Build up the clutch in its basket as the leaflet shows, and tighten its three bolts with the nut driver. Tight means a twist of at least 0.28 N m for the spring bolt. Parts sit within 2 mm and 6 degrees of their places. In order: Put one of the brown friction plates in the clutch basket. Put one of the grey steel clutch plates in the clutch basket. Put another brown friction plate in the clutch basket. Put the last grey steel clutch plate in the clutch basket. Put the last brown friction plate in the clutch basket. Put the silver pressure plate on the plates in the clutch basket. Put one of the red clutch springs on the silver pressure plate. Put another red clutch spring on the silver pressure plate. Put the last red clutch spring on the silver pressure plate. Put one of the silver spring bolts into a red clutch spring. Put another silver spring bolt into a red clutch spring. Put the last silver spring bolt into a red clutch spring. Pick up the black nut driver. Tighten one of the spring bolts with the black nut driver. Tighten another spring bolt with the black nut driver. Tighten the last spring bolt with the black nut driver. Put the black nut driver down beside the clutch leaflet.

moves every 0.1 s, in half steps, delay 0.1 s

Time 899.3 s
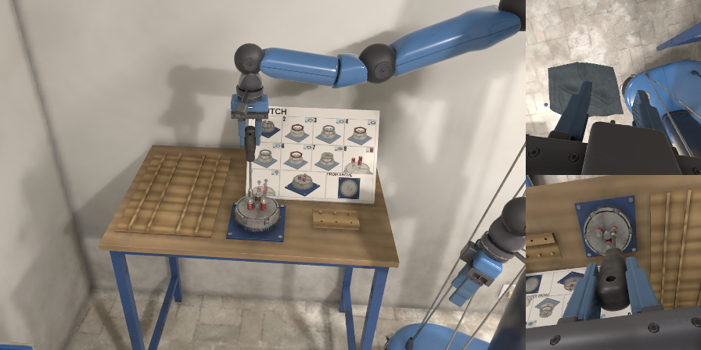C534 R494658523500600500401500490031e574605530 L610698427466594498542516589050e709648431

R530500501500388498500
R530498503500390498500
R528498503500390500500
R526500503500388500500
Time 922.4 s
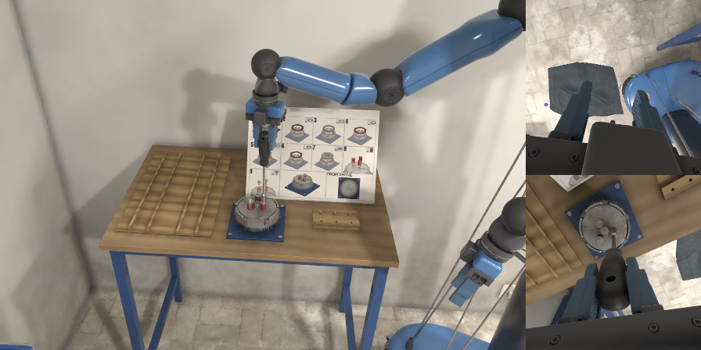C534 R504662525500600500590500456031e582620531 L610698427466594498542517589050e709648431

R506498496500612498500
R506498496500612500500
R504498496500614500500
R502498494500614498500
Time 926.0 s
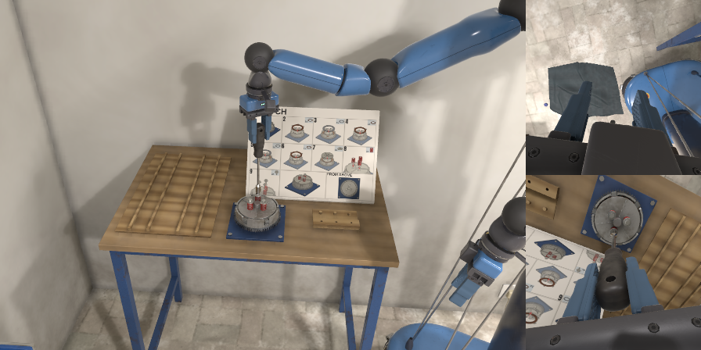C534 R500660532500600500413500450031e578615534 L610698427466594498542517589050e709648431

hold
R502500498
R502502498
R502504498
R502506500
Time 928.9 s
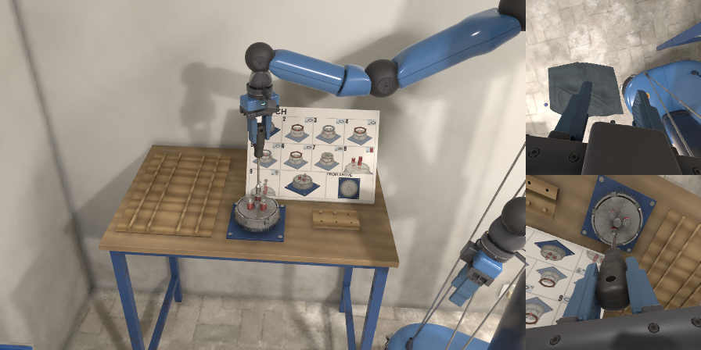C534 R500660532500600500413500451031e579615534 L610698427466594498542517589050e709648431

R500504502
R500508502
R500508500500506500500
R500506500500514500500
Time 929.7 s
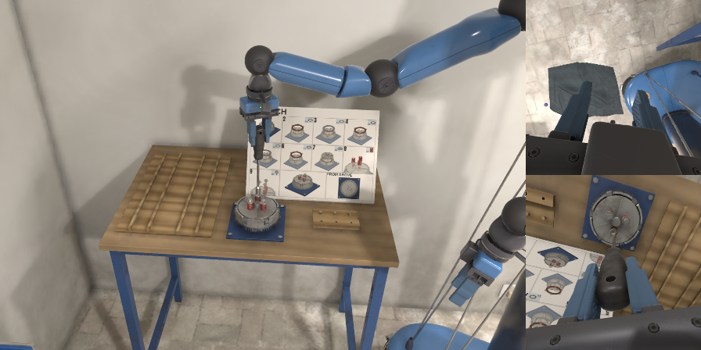C534 R500662532500600500407500463031e579615534 L610698427466594498542517589050e709648431

R498500498498542500500
R496498498498582500500
R496498498498594500500
R494498500498596500500
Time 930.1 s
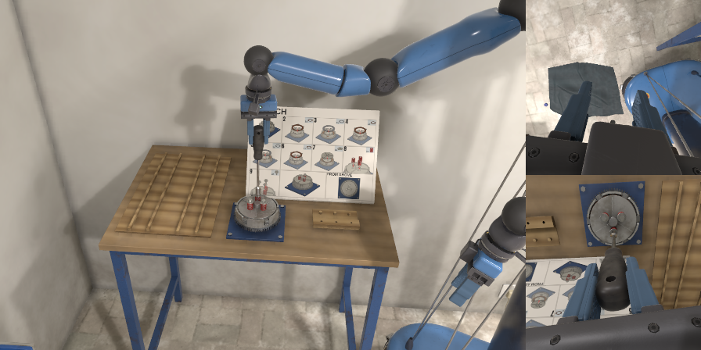C534 R499662532500600500400500501031e578615534 L610698427466594498542517589050e709648431

R494498500498598500500
R496500502500590502500
R498500500500558502500
hold
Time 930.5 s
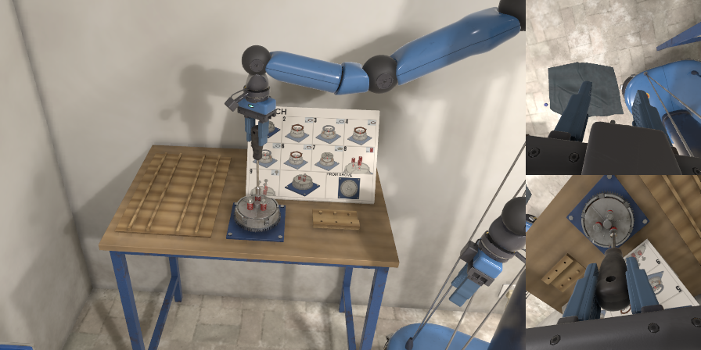C534 R498662532500600500421500562031e577613534 L610698427466594498542517589050e709648431

hold
hold
R498496500498498500500
R500492500498490500500
R500488498500482502500
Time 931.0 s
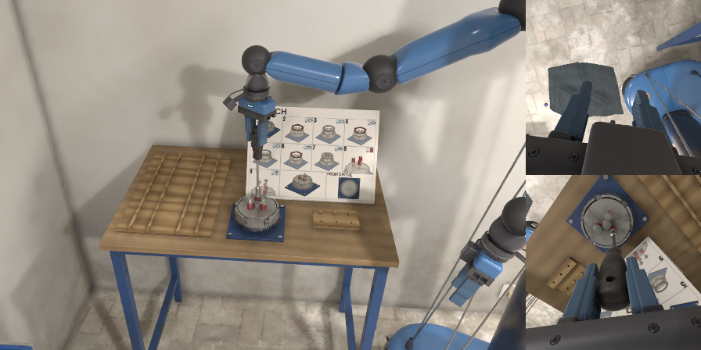C534 R498662532501600500423500564031e577612534 L610698427466594498542517589050e709648431

R502488498500480502500
R502492500500486500500
hold
hold
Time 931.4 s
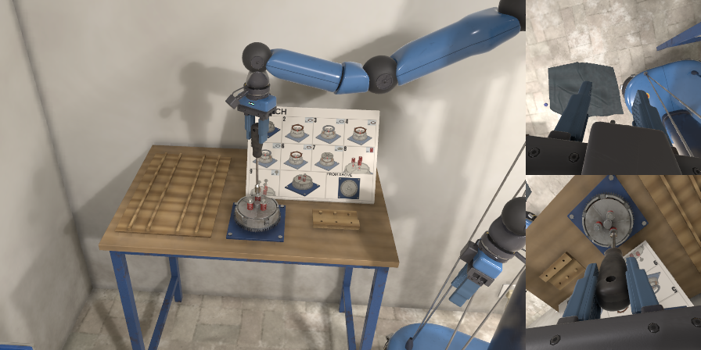C534 R498660532500600500416500554031e577613534 L610698427466594498542517589050e709648431

hold
hold
R502478498
R502456500500502502500
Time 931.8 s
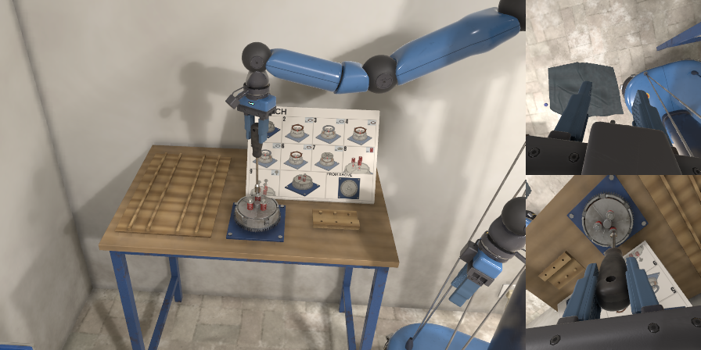C534 R498660532500600500416500554031e577613534 L610698427466594498542517589050e709648431

R502442510500512514500
R505442524499524526500
R511454538495538536500
R513466546489548544500
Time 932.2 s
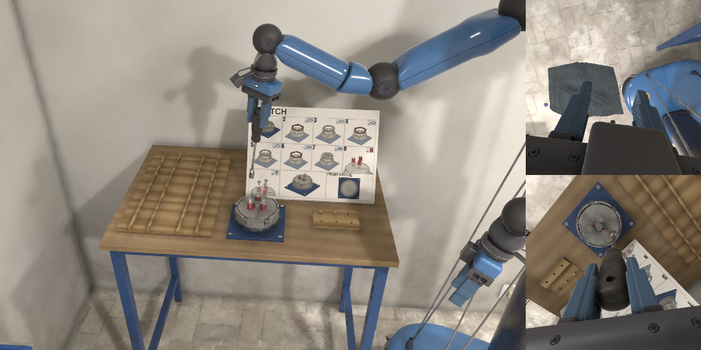C534 R499648535486599500424489564031e580618536 L610698427466594499542516589050e709648431

R514472552485554548500
R516472562476560555500
R514476564468558565500
R510478556464548573500
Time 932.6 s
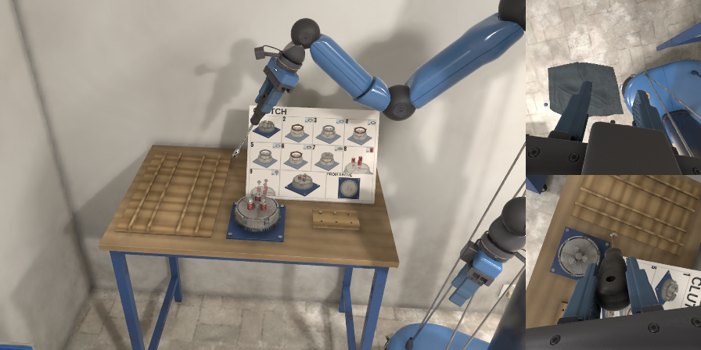C534 R502642548448585500466479591031e595636541 L610698427466594498542516589050e709648431

R509478544466534571500
R507480530474520557500
R506486516483512538500
hold
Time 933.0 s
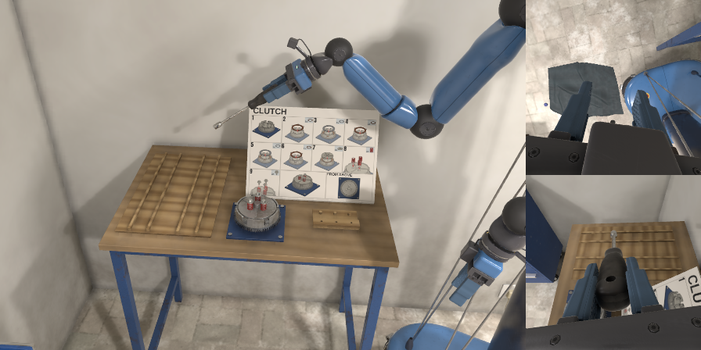C534 R504638557415552500495492600031e617651544 L610698427466594498542517589050e709648431

R498500500
hold
R498500500500500502500
hold
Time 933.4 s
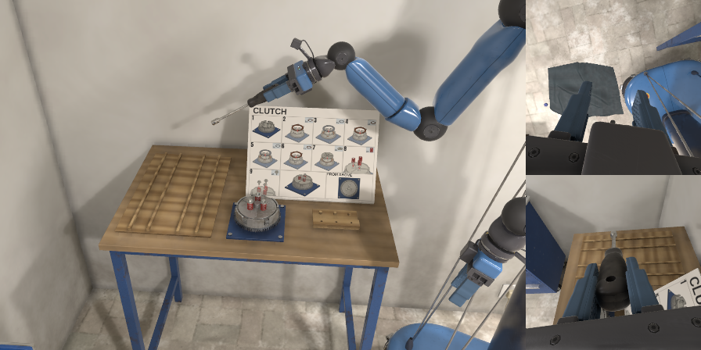C534 R504638557413549500497494600031e620653544 L610698427466594498542516589050e709648431

hold
B500499500
B498493499
B496484498
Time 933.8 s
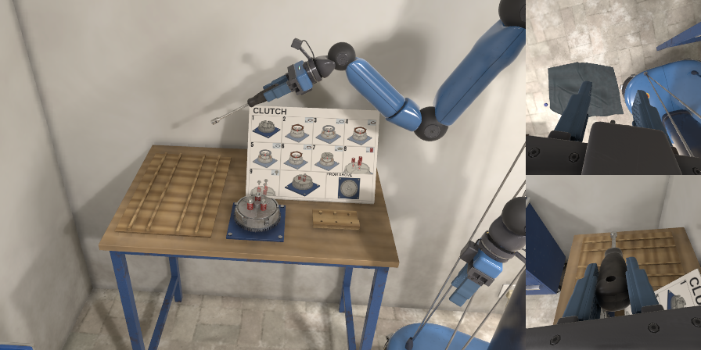C534 R504637557413548500497494600031e621653544 L610698427466594499542516589050e709648431

R502500506 B495475498
B493467497
B491461496
B490457495
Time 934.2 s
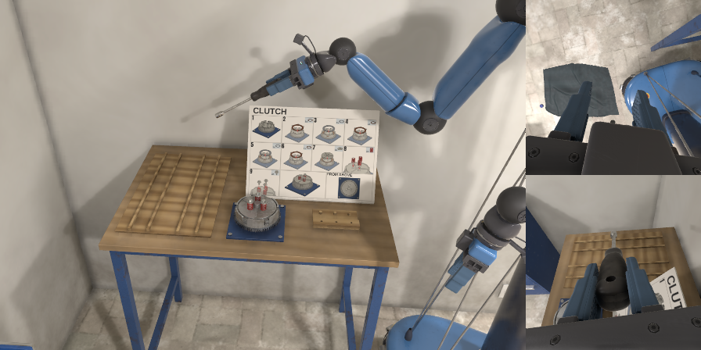C534 R506638570413549501498494600031e623653555 L611698439466594499543516589050e711648441

B490455495
B490455495
B491457495
B491461496
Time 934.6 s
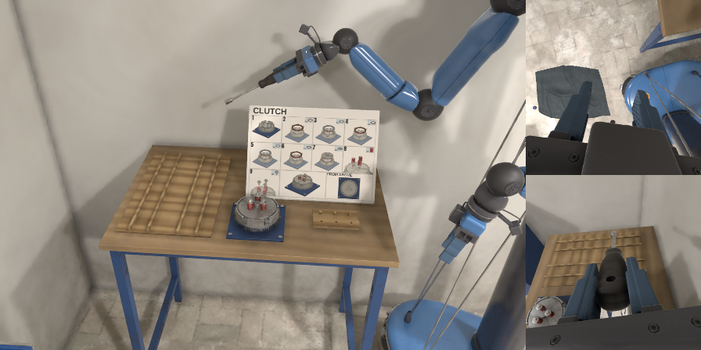C534 R512638594413549502499494600031e628653576 L615698461466594499544517588050e714648460

B492467497
B494473497
B496481497
B498490499
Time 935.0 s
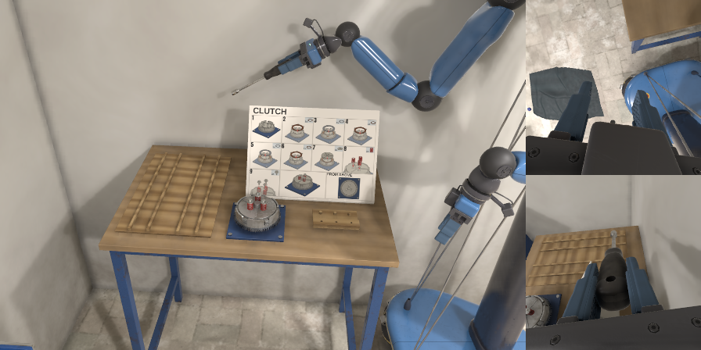C534 R516638611413549503500494600031e632653592 L617698477466594499545517588050e716648475

hold
hold
hold
hold
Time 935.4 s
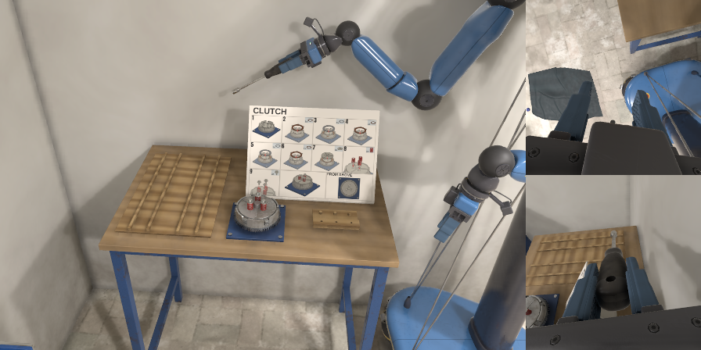C534 R516638611413549503500494600031e632653594 L617698477466594500545516588050e717648478

hold
hold
R502530508504496494500 B500500500
R502564508508494488500
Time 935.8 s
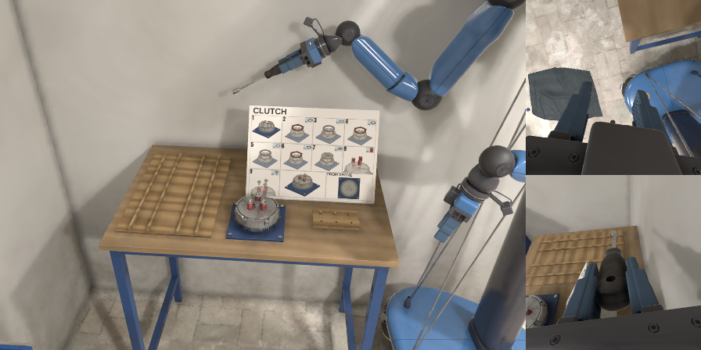C534 R516638612413549503500493600031e632653594 L617698478466594500545517588050e717648478

R506586512501494482500
R509598518491494478500
R511606526485500480500
R511606530484506486500
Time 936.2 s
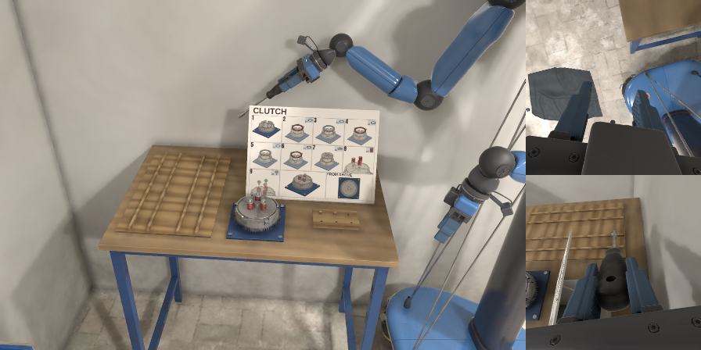C534 R517658615421561498494496600031e634654595 L617698477466594500545516588050e717648478

R507598526490508492500
R503592518498510494500
R500584512502508496500
R500576506504506498500
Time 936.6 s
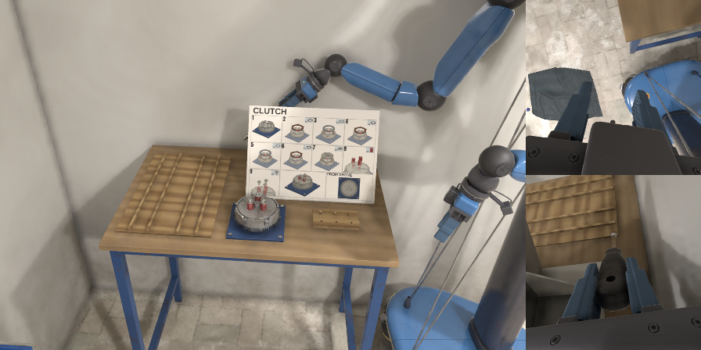C534 R518681620425567499501502600031e636654596 L617698477466594500545517588050e717648478

R500564504504504500500
R500550502
R500526502
hold
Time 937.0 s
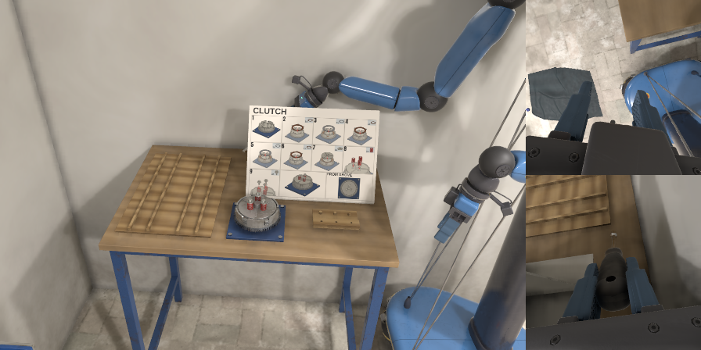C534 R518694621426567502503500600031e638655595 L617698477466594500545516588050e717648478

hold
hold
R500498500
hold
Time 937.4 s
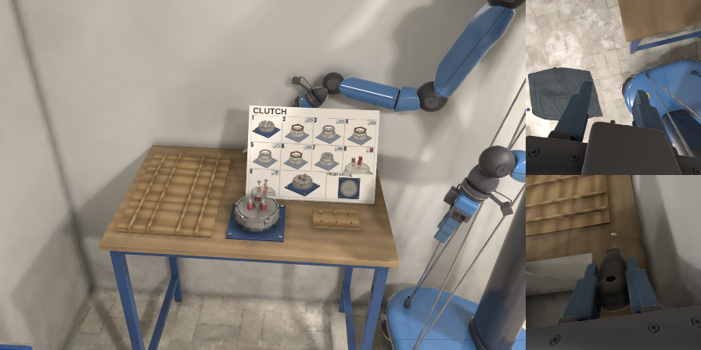C534 R518694621426567502503500600031e638655595 L617698477466594500545517588050e717648478

R502510498500502498504
R506528496500502496500
R514540496500500488500
R524546497501500480500
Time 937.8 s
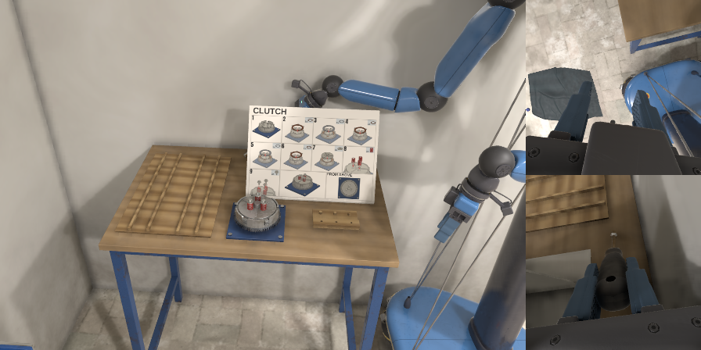C534 R518698621427568503504500600031e637655595 L617698477466594500545517588050e717648478

R534558497499500468500
R532562497499500462504
R526552501499500466500
R528552501499500468500
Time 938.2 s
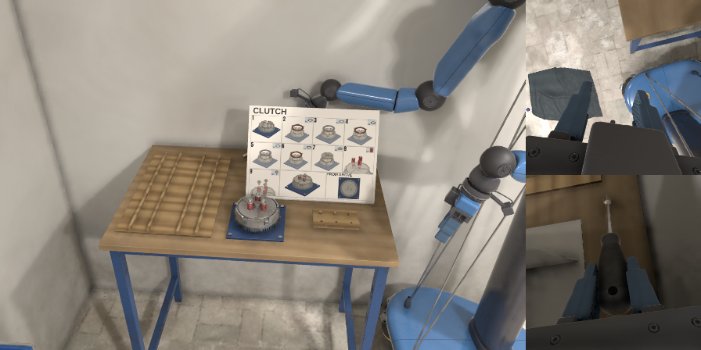C534 R525708620441581503504499600032e636654595 L617698477466594500545517588050e717648478

R526552499499500468500
R524550497499500468500
R520548499499500466500
R518552501499500466500
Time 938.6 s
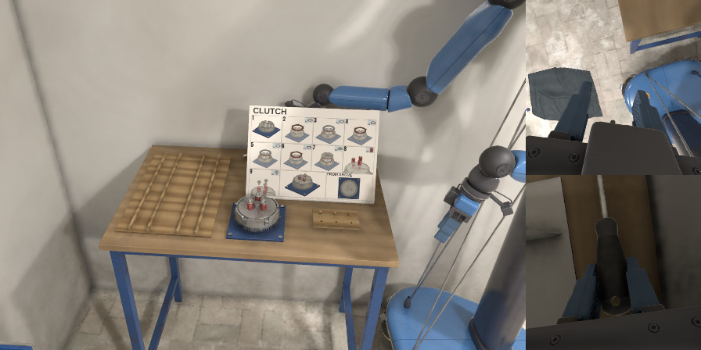C534 R530720620461592502504500600032e629651597 L617698477466594500545517588050e717648478

R512548500499500470500
R510542500499500474500
R508526498501500482514
R506510500500500492500
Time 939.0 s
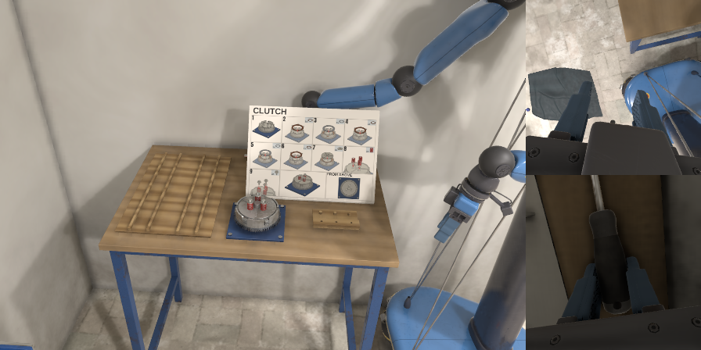C534 R532729620481598501504500600032e617644600 L617698477466594500545517588050e717648478

R504502500
hold
hold
hold
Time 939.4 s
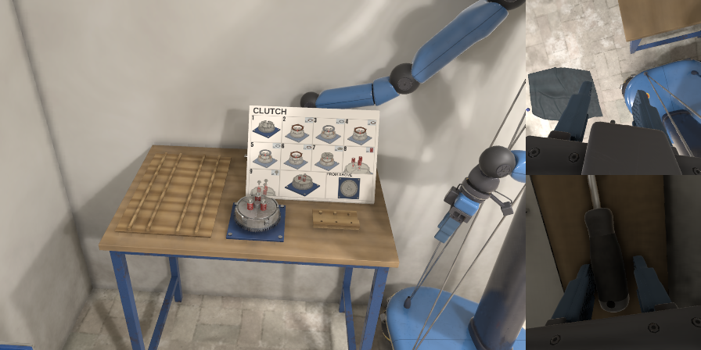C534 R533730620482598501504500600046e615642600 L617698477466594500545517588050e717648478

hold
hold
hold
R504476500
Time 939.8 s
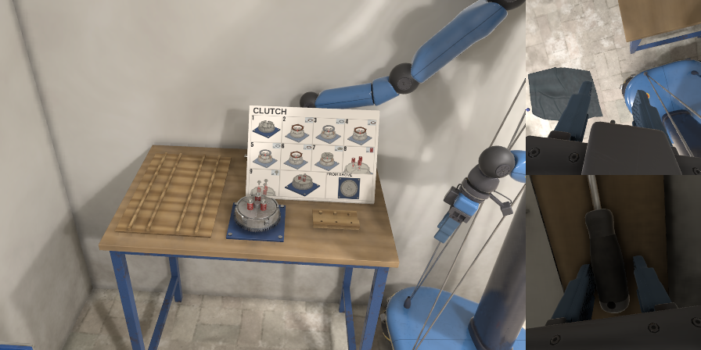C534 R533730620483598501504500600046e614642600 L617698477466594500545517588050e717648478

R506452500
R510440498
R514438498500500502500
R518438499
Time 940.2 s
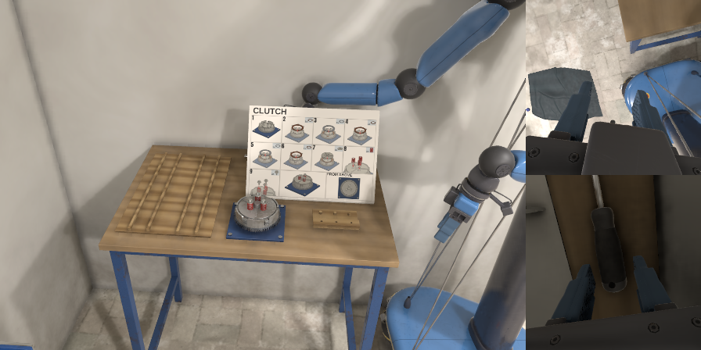C534 R535720620482598501504499600046e620645599 L617698477466594500545517588050e717648478

R520440499500500502500
R522440499500500504500
R526440499
R532440499502500504500
